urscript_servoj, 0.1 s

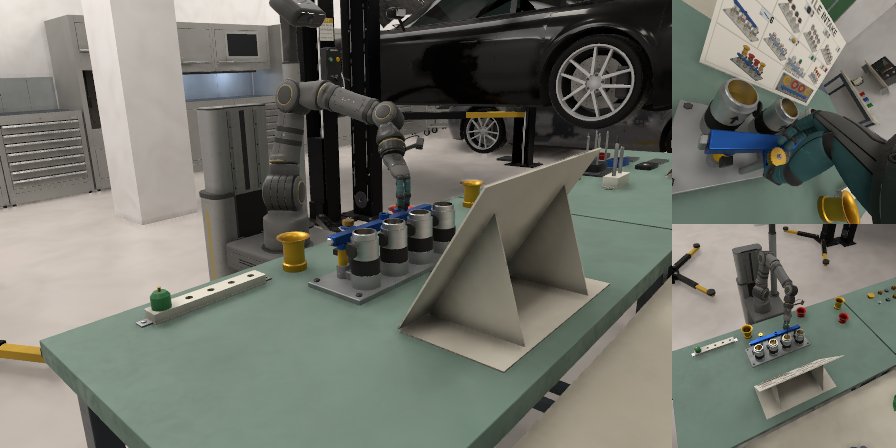R joints 60 -14 68 111 -19 52 60, 455 27 121, 0 0 -100, 74 -67 0, 33, tips 13 17 105, 18 62 105, 3 62 105. Torso joints 430. Base. Camera 1188 -921 419, -68 68 -28, 71 70 -4
servoj([1.0479, -0.2512, 1.1813, 1.9380, -0.3297, 0.9102, 1.0558])
rq_move(151)
set_thumb([0.013, 0.017, 0.105])
set_index([0.018, 0.062, 0.105])
set_middle([0.003, 0.062, 0.105])
set_torso([0.430])
set_base([0.000, 0.000, 0.0000])

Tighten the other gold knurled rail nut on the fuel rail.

servoj([0.6302, -0.2588, 0.6430, 2.0602, 0.0421, 0.6496, 0.1885])
rq_move(152)
set_thumb([0.012, 0.016, 0.105])
set_base([0.000, 0.000, 0.0002])
